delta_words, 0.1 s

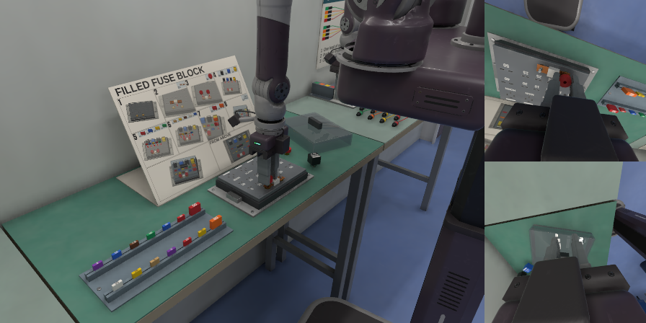R 331 422 1188, 0 100 0, 73 0 -69, 26. L 65 485 787, 1 100 -1, -58 0 -81, 23. Base. Camera 554, 0 49 87, 100 -1 0

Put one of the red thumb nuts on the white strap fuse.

R right 0 L right 1 up 1 tipaway 1 cw 1 tipleft 1 close 23 B500500500
